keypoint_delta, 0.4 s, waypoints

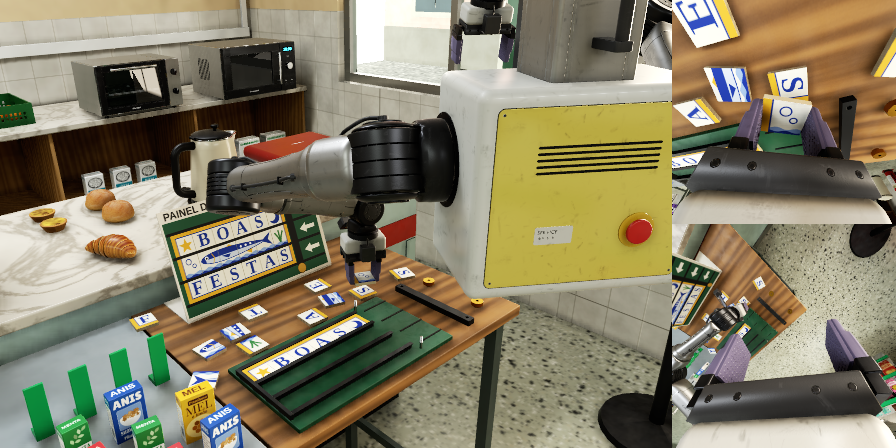R 302 154 1274, -2 98 20, 99 0 12, 94. L 49 637 1206, -1 100 1, 97 1 24, 49. Base. Camera 697, -1 39 92, 100 2 0

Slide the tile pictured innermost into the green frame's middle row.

R500500500 L555509395481500516518500479 B500500500
